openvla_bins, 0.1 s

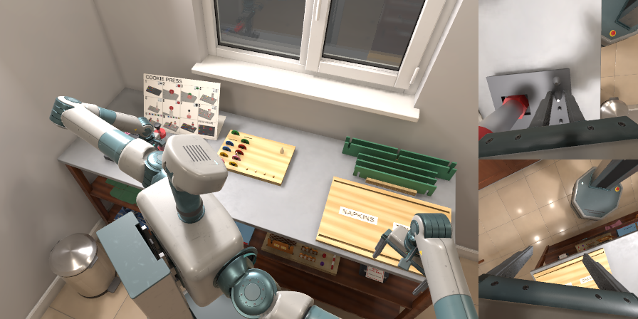R 460 328 1002, 4 64 77, -60 -60 53, 128. L -407 24 1684, 4 64 77, -32 74 -60, 30. Base. Camera 1330, -4 -64 -77

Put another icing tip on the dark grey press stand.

128 128 128 128 128 128 255 128 124 123 128 128 128 60 128 128 128
